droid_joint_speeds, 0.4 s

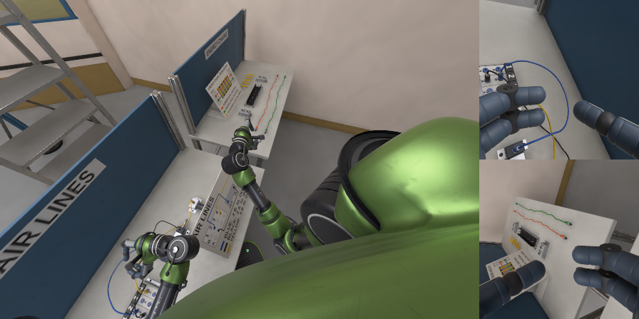R joints -15 -7 131 -68 -59 -153, 518 -308 400, 45 -68 -57, -69 14 -71, 24, tips 0 -21 129, 12 20 130, -12 20 131. L joints -44 -33 135 -81 -102 -151, 257 309 300, -5 83 -55, 89 28 35, 24, tips 0 21 130, 12 -20 130, -12 -20 131. Torso joints 816. Base. Camera 95 -31 949, 49 -24 -84, -44 -90 0

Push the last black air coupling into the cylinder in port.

[0.00, 0.00, 0.00, 0.00, 0.00, 0.00, 0.81, 0.000, 0.000, 0.000, 0.000, 0.000, 0.000, 0.000, 0.000, 0.000, 0.02, 0.01, 0.00, 0.01, -0.01, 0.00, 0.80, 0.000, 0.000, 0.000, 0.000, 0.000, 0.000, 0.000, 0.000, 0.000, 0.000, 0.000, 0.000, 0.000]
